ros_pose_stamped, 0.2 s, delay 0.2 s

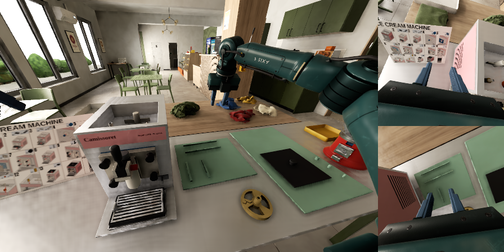R 610 -252 345, 30 -3 -95, -16 -99 -2, 38. L 512 379 414, 64 0 -77, 0 -100 0, 45. Base. Camera 118 -20 532, 85 -18 -50, -20 -98 0
right_pose: {position: {x: 0.6095, y: -0.2522, z: 0.3448}, orientation: {x: 0.985, y: -0.080, z: 0.155, w: 0.004}}
right_gripper: {position: 0.0377}
left_pose: {position: {x: 0.5122, y: 0.3789, z: 0.4139}, orientation: {x: -0.940, y: 0.002, z: -0.342, w: 0.000}}
left_gripper: {position: 0.0447}
base: {forward: 0.0000, left: 0.0000, turn_left: 0.000}

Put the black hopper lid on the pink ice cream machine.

right_pose: {position: {x: 0.5682, y: -0.3467, z: 0.2997}, orientation: {x: 0.982, y: -0.004, z: 0.186, w: -0.017}}
right_gripper: {position: 0.0444}
left_pose: {position: {x: 0.5123, y: 0.3800, z: 0.4133}, orientation: {x: -0.940, y: 0.000, z: -0.342, w: 0.001}}
base: {forward: -0.0003, left: 0.0001, turn_left: 0.001}
